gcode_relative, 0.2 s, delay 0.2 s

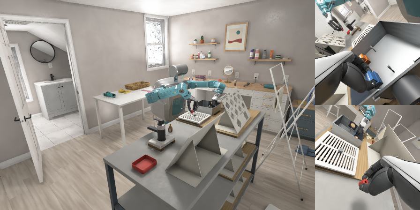R 535 -325 172, 0 0 -100, 40 92 0, 10, tips 15 31 124, 21 57 125, 4 55 126. L 500 147 64, 2 -2 -100, -2 100 -2, 24, tips 15 -26 124, 20 -65 125, 4 -65 125. Base. Camera 1250 -1461 665, -66 68 -32, 73 69 -4

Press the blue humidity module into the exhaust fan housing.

T1 G91 G1 X0.0 Y0.0 Z0.0 A0.0 B0.0 C0.0 S0.0
T2 G91 G1 X0.0 Y0.3 Z3.7 A0.0 B0.0 C0.0 S9.5
